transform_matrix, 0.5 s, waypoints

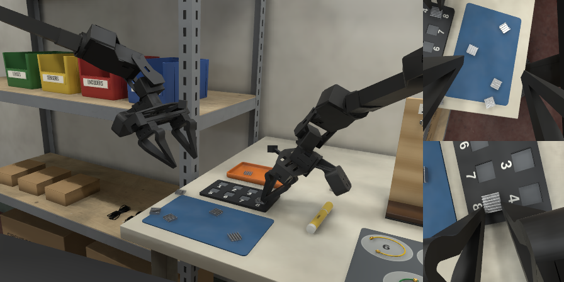R 511 -91 21, 0 48 -88, 99 -14 -8, 19. L 402 58 121, -12 -57 -81, -98 18 2, 66. Camera -176 -216 341, 90 33 -28, 35 -94 2
right matrix: 0.163 0.987 0.002 0.511 0.867 -0.145 0.476 -0.091 0.470 -0.076 -0.879 0.021; gripper: 0.019
left matrix: -0.136 -0.984 -0.118 0.402 -0.804 0.179 -0.567 0.058 0.579 0.018 -0.815 0.121; gripper: 0.066

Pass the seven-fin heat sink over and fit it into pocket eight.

right matrix: 0.166 0.986 -0.002 0.512 0.869 -0.145 0.473 -0.089 0.466 -0.081 -0.881 0.019; gripper: 0.016
left matrix: -0.136 -0.985 -0.110 0.402 -0.807 0.175 -0.565 0.058 0.575 0.012 -0.818 0.120
